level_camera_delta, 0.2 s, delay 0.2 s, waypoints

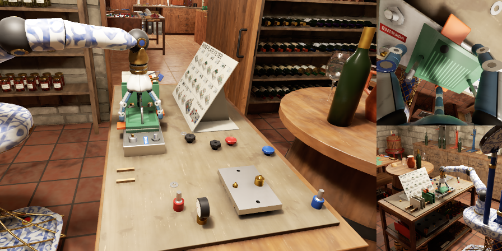R -157 394 874, 0 100 2, 21 1 -98, 138, tips 0 -77 147, 67 38 147, -66 38 147. Base. Camera 479, 2 45 89, 100 -4 0

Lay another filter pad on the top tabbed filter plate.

R499485499500500500476t500512500i489494500m512493500 B499500500
